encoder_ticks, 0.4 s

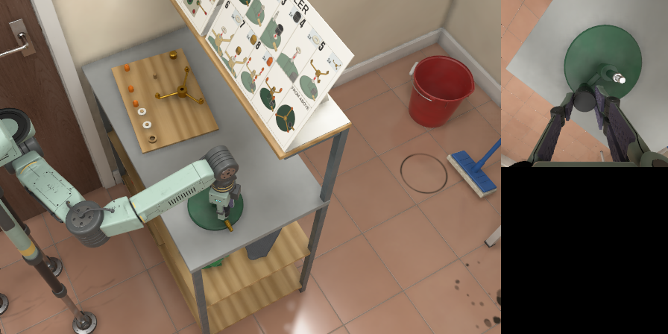R joints 88 98 -81 79 -84 100 -134, 618 -438 78, 0 0 -100, 81 58 0, 34. Torso joints 584. Base. Camera 175 -1109 1601, 33 41 -85, 80 -60 2
3053,3162,1124,2950,1095,3184,528,34,584,0,0,2048

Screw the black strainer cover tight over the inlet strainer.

3058,3151,1115,2962,1087,3172,531,23,584,0,0,2048
